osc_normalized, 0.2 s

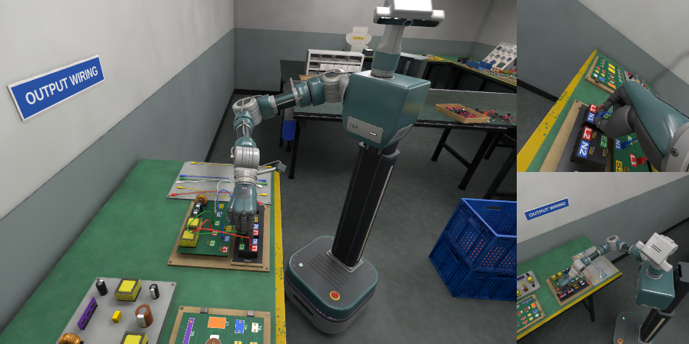R 598 37 867, 13 31 -94, 67 67 31, 0, tips 14 36 124, 16 55 125, 7 45 63, -10 43 56, -22 41 51. Base. Camera 942 457 1425, -55 -64 -54, -78 62 5

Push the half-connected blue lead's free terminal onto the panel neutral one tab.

[0.002, 0.004, 0.047, 0.000, 0.000, 0.000, 1.00, -0.007, -0.048, 0.025, -0.014, 0.048, 0.027, -0.003, 0.003, 0.012, 0.001, -0.002, 0.010, -0.004, 0.005, 0.009, 0.000, 0.000, 0.000]
